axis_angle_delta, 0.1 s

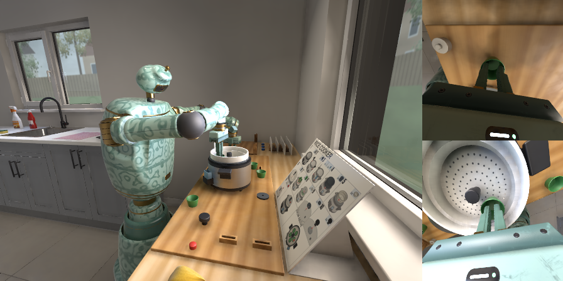R 433 19 170, 0 0 -100, -26 -97 0, 9. L 439 433 49, 0 0 -100, 97 -23 0, 19. Base. Camera 615 -840 457, -24 94 -24, 97 24 -3

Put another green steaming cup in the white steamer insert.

right position: 0.0 0.0 0.1; gripper: 0.9
left position: 0.0 0.0 0.1; rotation: 0.49 0.38 0.79 0.1; gripper: 2.4
base: 0.0 0.0 0.0
